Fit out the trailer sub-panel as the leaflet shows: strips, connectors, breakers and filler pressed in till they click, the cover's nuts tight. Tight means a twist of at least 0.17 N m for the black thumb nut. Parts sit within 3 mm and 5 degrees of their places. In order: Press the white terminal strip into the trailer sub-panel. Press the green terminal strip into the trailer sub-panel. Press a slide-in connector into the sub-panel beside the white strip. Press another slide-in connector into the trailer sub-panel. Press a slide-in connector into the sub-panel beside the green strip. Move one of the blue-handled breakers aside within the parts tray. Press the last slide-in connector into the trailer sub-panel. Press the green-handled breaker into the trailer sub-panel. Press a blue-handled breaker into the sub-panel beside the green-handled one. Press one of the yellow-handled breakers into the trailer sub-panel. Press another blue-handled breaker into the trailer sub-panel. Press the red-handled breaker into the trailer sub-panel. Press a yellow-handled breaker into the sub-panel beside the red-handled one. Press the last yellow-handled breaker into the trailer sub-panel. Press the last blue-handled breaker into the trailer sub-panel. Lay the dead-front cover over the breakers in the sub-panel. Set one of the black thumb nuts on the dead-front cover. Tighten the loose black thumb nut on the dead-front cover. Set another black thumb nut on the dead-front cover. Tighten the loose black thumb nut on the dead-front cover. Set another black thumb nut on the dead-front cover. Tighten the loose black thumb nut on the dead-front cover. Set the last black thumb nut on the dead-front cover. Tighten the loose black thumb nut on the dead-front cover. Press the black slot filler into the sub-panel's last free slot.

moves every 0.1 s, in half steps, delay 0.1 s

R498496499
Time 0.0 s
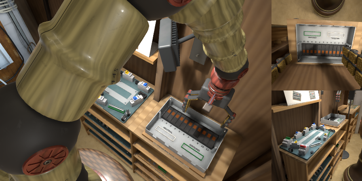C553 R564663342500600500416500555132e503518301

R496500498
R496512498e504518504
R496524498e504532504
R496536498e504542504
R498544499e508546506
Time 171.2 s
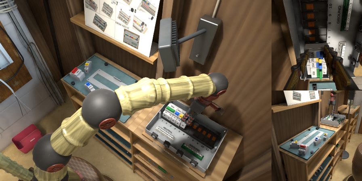C553 R562703366488599511438501421043e475613319

R493500501507500495500
R491500500508500493500
R494500499507500495500
R496500500504500496500
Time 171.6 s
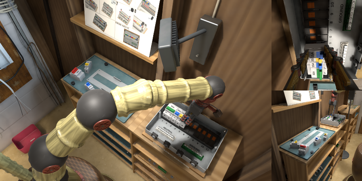C553 R561704366492598516439508421043e472611317

R496504500
R497506501
R496504500499500502500
R494502499496500503500
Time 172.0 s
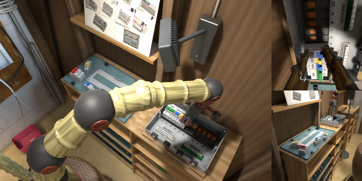C553 R561706366493598516439509421043e471611317

R496502500493500505500
R499504502488500510500
R499508502489500508500
R497512501493500505500
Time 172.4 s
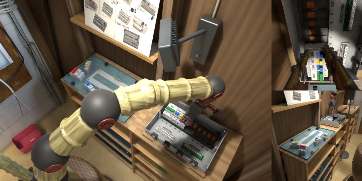C553 R562707367488599511438501421043e474613319

R496514500499500502500
R498520499
R498526499
R498532499
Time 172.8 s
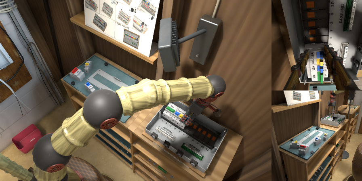C553 R562707367487599511438500421043e477615321

R496532500
hold
R496522500
R496510500500500500500
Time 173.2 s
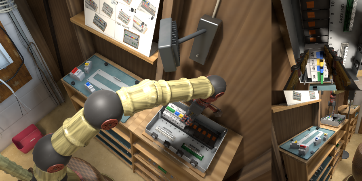C553 R562707367487599510438500421043e477615321

R496498500
R496490500
R496488500
hold
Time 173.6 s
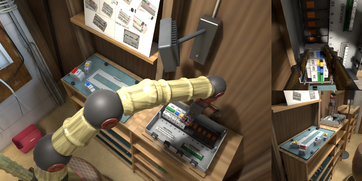C553 R562707367487599510438500421043e476614320

hold
R496488500500500500512
hold
hold
hold
